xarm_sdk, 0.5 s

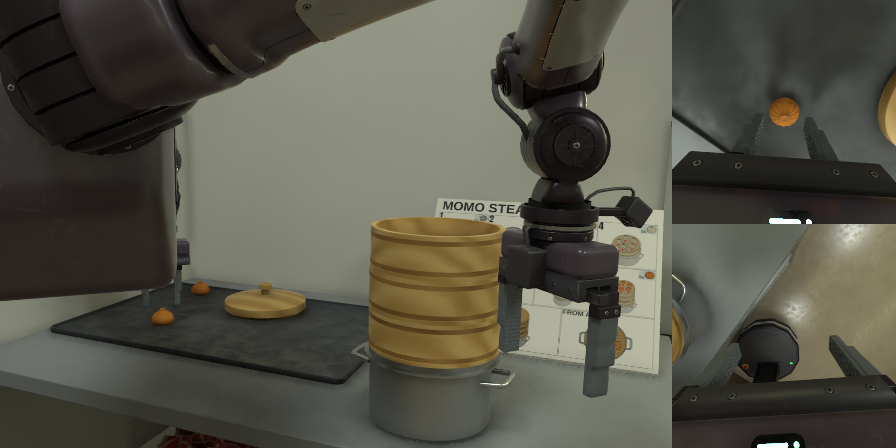R 473 -176 183, 0 0 -100, 0 -100 0, 110. L 194 631 57, 0 0 -100, 100 -6 0, 49. Base. Camera 61 -628 400, 37 92 -15, 93 -38 1
right.set_servo_cartesian([472.6, -176.2, 182.6, 180.0, 0.1, 0.0])
right.set_gripper_position(850)
left.set_servo_cartesian([194.0, 631.1, 57.1, 179.9, 0.3, 86.3])
left.set_gripper_position(382)
base.move(0.0, 0.0, 0.0)

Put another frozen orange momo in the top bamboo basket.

right.set_servo_cartesian([472.7, -176.0, 182.5, 180.0, 0.1, 0.0])
left.set_servo_cartesian([193.2, 631.3, 20.3, 179.9, 0.3, 86.3])
